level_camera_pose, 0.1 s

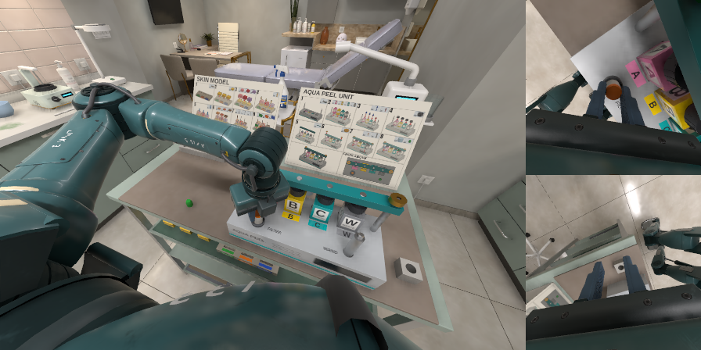R 444 250 90, 0 100 0, -52 0 -85, 31. L -12 363 249, -6 99 15, 92 -1 40, 23. Base. Camera 476, 0 68 73, 100 0 0
R611563273500600500448500415031 L497591312494599515592499540023 B500500500

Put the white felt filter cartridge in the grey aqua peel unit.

L497592312494599515592499540015
